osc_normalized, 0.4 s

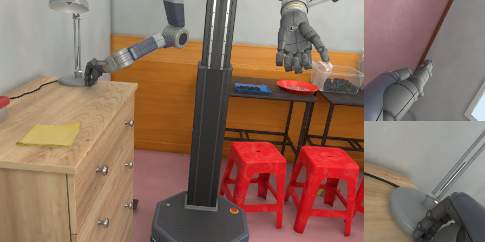R 125 -534 969, -20 -39 -90, -60 -67 43, 0, tips 15 40 124, 23 48 124, 6 47 124, -10 41 61, -21 40 55. L 749 134 1276, 94 -33 2, -12 -27 96, 0, tips 65 -96 79, 23 -80 105, 5 -84 111, -13 -78 106, -32 -69 91. Camera 1514 -72 1371, -93 -4 -36, -7 100 6

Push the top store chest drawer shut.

[-0.081, 0.002, 0.001, 0.000, 0.000, -0.001, 1.00, 0.000, 0.000, 0.000, 0.000, 0.000, 0.000, 0.000, 0.000, 0.000, 0.000, 0.000, 0.000, 0.000, 0.000, 0.000, 0.004, 0.005, 0.001, 0.000, 0.000, -0.001, 1.00, 0.000, 0.000, 0.000, 0.000, 0.000, 0.000, 0.000, 0.000, 0.000, 0.000, 0.000, 0.000, 0.000, 0.000, 0.000]
